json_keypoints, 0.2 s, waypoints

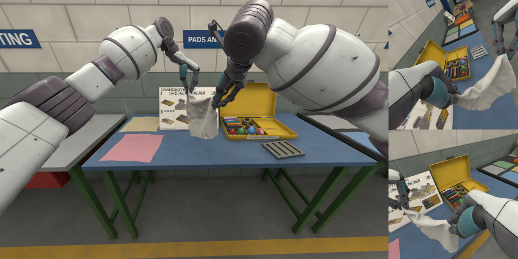R 752 -87 1153, 30 45 -84, 65 -74 -16, 0, tips 18 52 153, 30 64 155, 6 61 153. L 920 27 1162, -5 2 -100, -40 92 4, 0, tips 20 -52 153, 34 -61 155, 7 -61 155. Base. Camera 257 0 1301, 88 0 -48, 0 -100 0
{"right": {"points": [716.3, -140.9, 1254.1, 745.9, -79.6, 1154.8, 759.0, -94.4, 1151.6], "thumb": [18.0, 51.8, 153.2], "index": [29.9, 64.1, 155.4], "middle": [5.6, 60.9, 153.0]}, "left": {"points": [925.2, 23.9, 1281.6, 915.6, 36.0, 1162.2, 923.6, 17.7, 1161.4], "thumb": [20.0, -51.7, 153.1], "index": [34.1, -61.3, 154.7], "middle": [7.1, -61.3, 154.8]}, "base": [0.0, 0.0, 0.000]}

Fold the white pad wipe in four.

{"right": {"points": [702.2, -142.4, 1254.0, 733.8, -85.7, 1152.6, 745.5, -102.0, 1149.1], "thumb": [24.2, 80.2, 141.3], "index": [28.5, 41.9, 145.6], "middle": [6.9, 54.6, 149.8]}, "left": {"points": [927.1, -12.0, 1275.6, 920.9, 5.0, 1156.5, 927.1, -13.9, 1155.2], "thumb": [24.6, -79.5, 141.7], "index": [28.1, -42.9, 146.7], "middle": [7.1, -52.2, 149.8]}, "base": [0.1, 0.0, 0.000]}
